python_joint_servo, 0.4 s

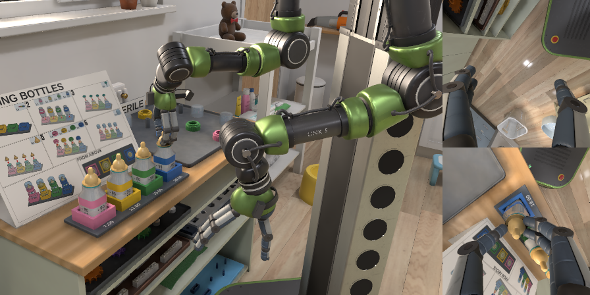R joints -22 -14 108 -40 -94 -93, 378 -178 127, 0 0 -100, -36 93 0, 26, tips 0 -23 146, 12 20 146, -12 20 146. L joints 0 -29 107 0 -100 0, 258 219 48, 30 0 -95, -95 0 -30, 126, tips 0 75 145, 12 -74 147, -12 -74 147. Torso joints 713. Base. Camera 429 911 592, -18 -89 -41, -98 17 5
right.servo_j([-0.380, -0.236, 1.883, -0.699, -1.636, -1.614])
right.gripper.move(0.026)
right.move_thumb(0.000, -0.023, 0.146)
right.move_index(0.012, 0.020, 0.146)
right.move_middle(-0.012, 0.020, 0.146)
left.servo_j([-0.006, -0.511, 1.874, 0.003, -1.753, 0.002])
left.gripper.move(0.126)
left.move_thumb(0.000, 0.075, 0.145)
left.move_index(0.012, -0.074, 0.147)
left.move_middle(-0.012, -0.074, 0.147)
torso.move(0.713)
base.move(0.000, 0.000, 0.000)

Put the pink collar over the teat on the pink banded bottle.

right.servo_j([-0.382, -0.237, 1.897, -0.699, -1.647, -1.621])
right.gripper.move(0.034)
right.move_thumb(0.000, -0.027, 0.146)
right.move_index(0.012, 0.025, 0.146)
right.move_middle(-0.012, 0.024, 0.146)
